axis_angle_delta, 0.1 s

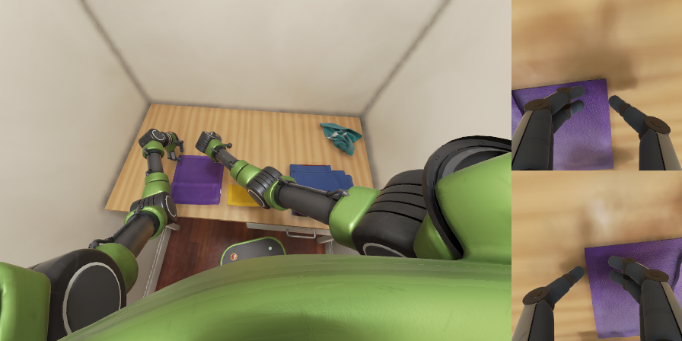R 628 75 864, 0 0 -100, -97 26 0, 35, tips 0 -27 145, 12 25 147, -12 25 147. L 683 280 864, 0 0 -100, 89 -45 0, 34, tips 0 26 145, 12 -25 147, -12 -25 146. Base. Head -12 64. Camera 97 -11 1722, 43 -9 -90, -21 -98 0

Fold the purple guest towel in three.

right position: 0.2 -0.1 0.0; rotation: -0.43 -0.90 -0.06 0.4; thumb: 0.0 0.0 0.0; index: 0.0 0.0 0.0; middle: 0.0 0.0 0.0
left position: 0.1 0.0 -0.1; rotation: -0.06 -0.99 -0.12 0.2; gripper: 3.4; thumb: 0.0 0.0 0.0; index: 0.0 0.0 0.0; middle: 0.0 0.0 0.0
base: 0.0 0.0 0.0
